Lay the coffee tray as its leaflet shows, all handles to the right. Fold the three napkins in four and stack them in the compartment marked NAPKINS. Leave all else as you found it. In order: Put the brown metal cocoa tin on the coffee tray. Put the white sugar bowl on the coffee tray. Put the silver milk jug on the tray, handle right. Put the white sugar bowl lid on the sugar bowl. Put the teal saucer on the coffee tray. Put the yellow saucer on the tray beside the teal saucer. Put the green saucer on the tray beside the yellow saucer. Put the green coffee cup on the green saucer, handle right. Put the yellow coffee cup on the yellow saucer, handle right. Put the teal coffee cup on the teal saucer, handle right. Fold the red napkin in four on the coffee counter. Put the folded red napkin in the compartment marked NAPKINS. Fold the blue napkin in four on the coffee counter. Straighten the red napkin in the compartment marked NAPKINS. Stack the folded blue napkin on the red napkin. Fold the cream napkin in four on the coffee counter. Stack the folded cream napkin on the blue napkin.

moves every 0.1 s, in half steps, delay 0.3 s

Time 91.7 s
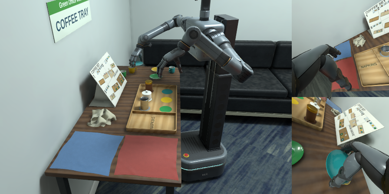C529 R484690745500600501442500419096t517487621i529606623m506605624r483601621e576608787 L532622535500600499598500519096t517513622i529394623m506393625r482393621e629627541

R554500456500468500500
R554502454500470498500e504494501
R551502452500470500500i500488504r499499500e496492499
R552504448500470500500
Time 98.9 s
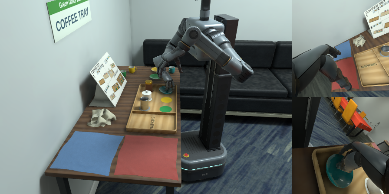C529 R543708658500600500553500415014t517540624i527589625m506551625r487552621e561655758 L532622535500600499598501519096t517513622i529394623m506393625r482393621e629627541

R500468500t500504499i500499500m500498499
R500462500t499496502i500504500m500499500r500499500
R500458500t498493504i500496500m500501501r500494500
R500460500t498495503i500495500
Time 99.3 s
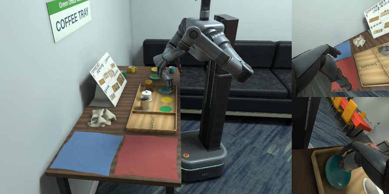C529 R543706658500600500553500415001t519548621i527580625m506550624r486563621e561655758 L532622535500600499598500519096t517513622i529394623m506393625r482393621e629627541

R500464500m500501500r501494499
R500474500i500495500r501494499
Ri499495500r500494500
Rt499498500i499495500
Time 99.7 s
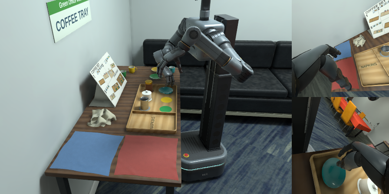C529 R543697658500600500553500415003t518545623i526578625m506550625r486558622e559653759 L532622535500600499598501519096t517513622i529394623m506393625r482393621e629627541

Ri499495500
Ri499494500
R498504500t499491500i499487500m500507500r499507500
R496512501
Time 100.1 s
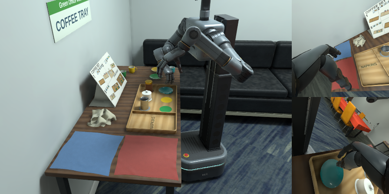C529 R543693658500600500553500415001t518545623i526573625m506551625r487552621e558652759 L532622535500600499598500519096t517513622i529394623m506393625r482393621e629627541

R494518501
R494520501
R494522501
R494522501
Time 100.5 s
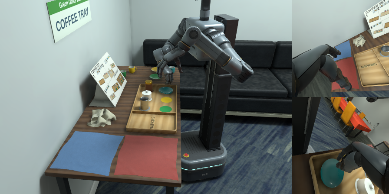C529 R543695658500600500553500415003t517538623i525561625m506556624r487556621e558653759 L532622535500600499598501519096t517513622i529394623m506393625r482393621e629627541

R494520501
R496522499
R498522498
R500522500
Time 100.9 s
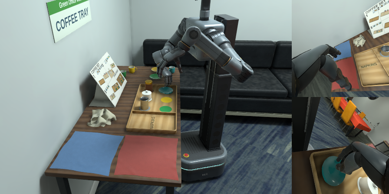C529 R542699658500600500553500415006t517536623i525558625m506558625r486558621e558653759 L532622535500600499598501519096t517513622i529394623m506393625r482393621e629627541

R500520500
R500520500
R500516500
hold
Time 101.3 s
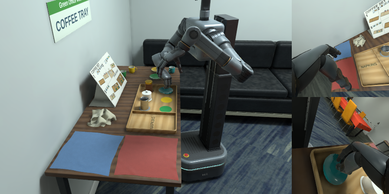C529 R541704658500600500553500415006t517536623i525558625m506558625r486558621e559654758 L532622535500600499598500519096t517513622i529394623m506393625r482393621e629627541

hold
hold
R500502502
R500504502
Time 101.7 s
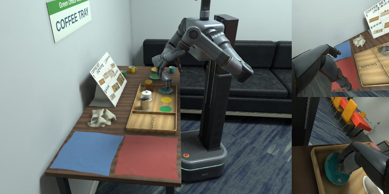C529 R541708658500600500553500415006t517536623i525558625m506558625r486558621e560655758 L532622535500600499598500519096t517513622i529394623m506393625r482393621e629627541

R498504500
R498504500
R500506500
R502506500
R500504500
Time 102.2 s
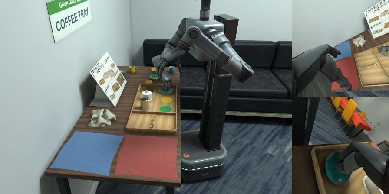C529 R541708658500600500553500415006t517536623i525558625m506558625r486558621e560655758 L532622535500600499598501519096t517513622i529394623m506393625r482393621e629627541

R500504500
R500506500
R500506500
R500504500
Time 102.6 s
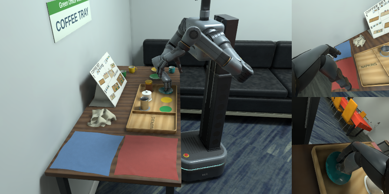C529 R541710658500600500553500415006t517536623i525558625m506558625r486558621e560655758 L532622535500600499598501519096t517513622i529394623m506393625r482393621e629627541

R500504500
R500506500
R500500500
hold
hold
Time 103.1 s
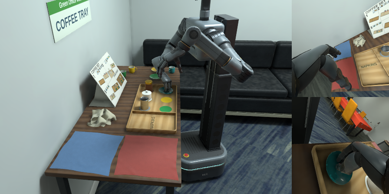C529 R541711658500600500553500415006t517535623i524558625m506558625r486558621e560655758 L532622535500600499598501519096t517513622i529394623m506393625r482393621e629627541

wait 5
R500502500
hold
hold
R500504500
hold
R502502502i500501500
R504502501t500501501
R506502501
R509504502
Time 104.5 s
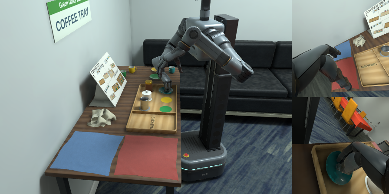C529 R541711658500600500553500415006t517535623i524558625m506558625r486558621e560655757 L532622535500600499598501519096t517513622i529394623m506393625r482393621e629627541

R509504502
R509504502i500499500
R509502502t502501499
R509502502
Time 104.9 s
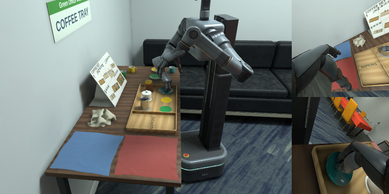C529 R542710658500600500553500415007t516535624i525559625m506558625r486558621e560655758 L532622535500600499598500519096t517513622i529394623m506393625r482393621e629627541

R507504503
R507502503i500501500
Rt500499500
hold
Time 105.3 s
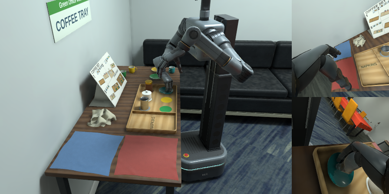C529 R543710658500600500553500415005t517536624i524557625m506558625r486558621e561655758 L532622535500600499598500519096t517513622i529394623m506393625r482393621e629627541

hold
R500490500i500502501
R498480498t500498501
R496472499t500499500
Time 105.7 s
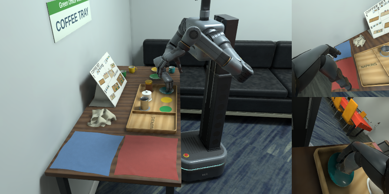C529 R544711659500600500553500415004t517537623i524557624m506558625r486558621e562655759 L532622535500600499598501519096t517513622i529394623m506393625r482393621e629627541

R496470499i500499500
R496472499
R498476498
hold
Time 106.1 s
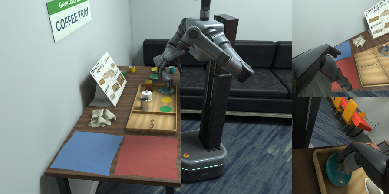C529 R544707659500600500553500415007t517535624i525559625m506558625r486558621e561654759 L532622535500600499598501519096t517513622i529394623m506393625r482393621e629627541

R500496500
hold
hold
Rt500497501i500503500m500503500r500503500
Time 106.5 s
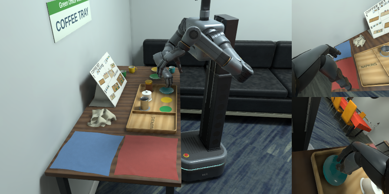C529 R543702658500600500553500415006t517535623i524558625m506558625r486558621e559653759 L532622535500600499598500519096t517513622i529394623m506393625r482393621e629627541

Rt500492501i501509500m500509500r499509500
Rt500486500i501514500m500514500r499509499
Rt500483500i502517500m500515500r499512500
Rt500482500i502517500m500516500r499513500
Rt500482500i502517500m500518500r498518501
Rt500482500i502517500m500519500r498522500
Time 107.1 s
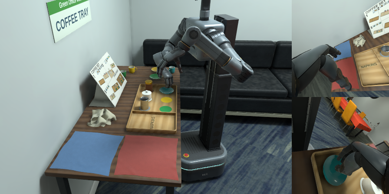C529 R543702658500600500553500415022t517528624i525566625m506566625r486565621e559653759 L532622535500600499598500519096t517513622i529394623m506393625r482393621e629627541

Rt500482500i501516500m500519500r498522500
Rt500482498i501514500m500518500r498519499
Rt500483495i502517495m500517497r499516497
Rt500483493i502517492m500517494r499514495
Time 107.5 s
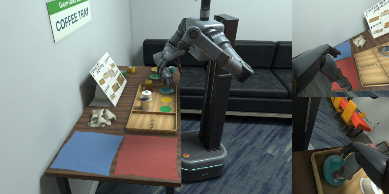C529 R543702658500600500553500415066t517506624i527588625m506588625r484586622e559653759 L532622535500600499598500519096t517513622i529394623m506393625r482393621e629627541

Rt500485493i502515492m500514493r499511495
Rr499510495
hold
Rm500501499
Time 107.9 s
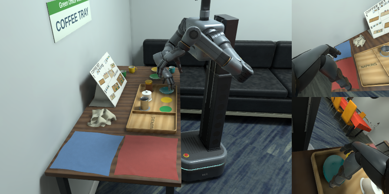C529 R543702658500600500553500415096t517484620i529609621m506611622r482609619e559653759 L532622535500600499598500519096t517513622i529394623m506393625r482393621e629627541

hold
hold
R498494511
R497486523
R496480538
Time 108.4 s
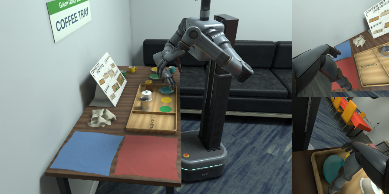C529 R543702658500600500553500415096t517475616i530618616m506619617r481619614e559653759 L532622535500600499598500519096t517513622i529394623m506393625r482393621e629627541

R496478548
R492480561
R491484573
R490492580
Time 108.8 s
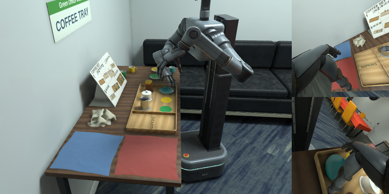C529 R542699663500600500553500415096t517475616i530618616m506619617r481619614e560650764 L532622534500600499598500519096t517513622i529394623m506393625r482393621e629627541

R487498584e535436550
R488500586500502500500e538434543
R488500586
R488500586
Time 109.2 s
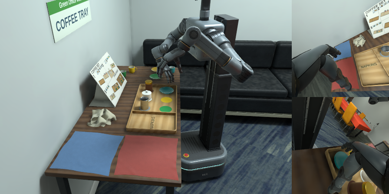C529 R541696678500600500553500415096t517475616i530618616m506619617r481619614e566638775 L532622535500600499598500519096t517513622i529394623m506393625r482393621e629627541

R488500586
R488500586
R488500586502502500500
R488500588
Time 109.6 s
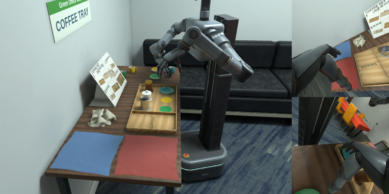C529 R538696697500600499552499415096t517475616i530618616m506619617r481619614e573622784 L532622535500600499598501519096t517513622i529394623m506393625r482393621e629627541

R488500586
R488500586
R488500586
R488500586502502500500
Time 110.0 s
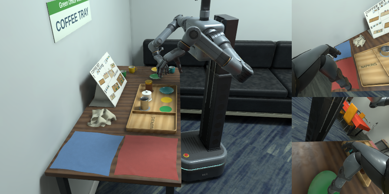C529 R535695717500600499552500414096t517475616i530618616m506619617r481619614e579607787 L532622535500600499598501519096t517513622i529394623m506393625r482393621e629627541

R488500586
R490500588
R490502586
R488502580e506500501
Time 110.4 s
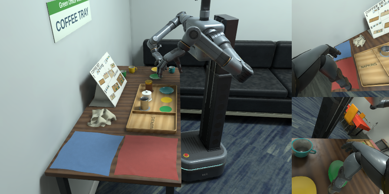C529 R532695736500600499551500414096t517475616i530618616m506619617r481619614e585602788 L532622535500600499598500519096t517513622i529394623m506393625r482393621e629627541

R489504574
R494514559
R497526544500502500500
R500526527
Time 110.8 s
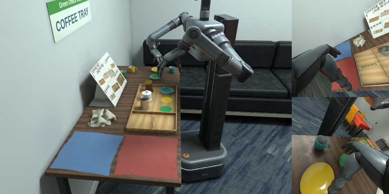C529 R530695755500600499551500414096t517475616i530618616m506619617r481619614e588603788 L532622535500600499598501519096t517513622i529394623m506393625r482393621e629627541

R501522512
R501514504e492502500
hold
hold
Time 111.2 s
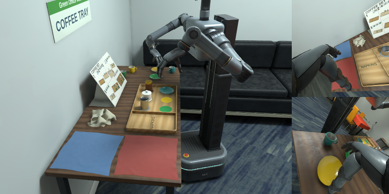C529 R529700765500600499550499414096t517475616i530618616m506619617r481619614e588606788 L532622535500600499598501519096t517513622i529394623m506393625r482393621e629627541

hold
R500508502
R500518502
R498524500502498500500
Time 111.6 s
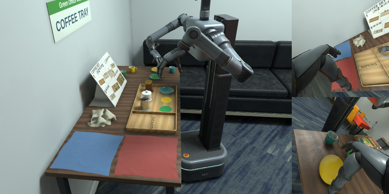C529 R529702765500600500550500414096t517475616i530618616m506619617r481619614e587606788 L532622535500600499598500519096t517513622i529394623m506393625r482393621e629627541

R498528500
R498528502
R500526502
R502522500
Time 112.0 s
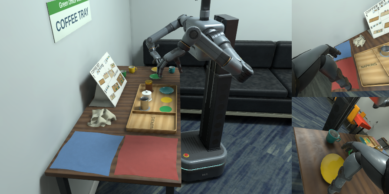C529 R529705766500600500551500414096t517475616i530618616m506619617r481619614e586609787 L532622535500600499598501519096t517513622i529394623m506393625r482393621e629627541

R500518500
R500510500
hold
hold
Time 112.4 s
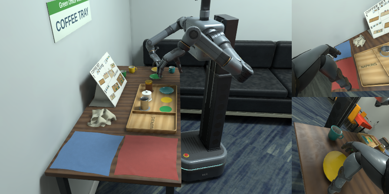C529 R529711766500600500551500414096t517475616i530618616m506619617r481619614e585613787 L532622535500600499598501519096t517513622i529394623m506393625r482393621e629627541

hold
R500502500
R500504498
R500506498
R500508500
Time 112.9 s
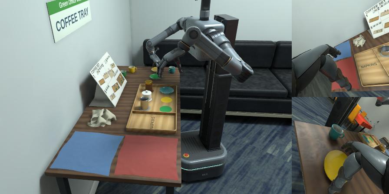C529 R529712766500600501551501414096t517475616i530618616m506619617r481619614e585614787 L532622535500600499598501519096t517513622i529394623m506393625r482393621e629627541

R500506500
hold
hold
Rt500503501i500497502m500497502r500497502
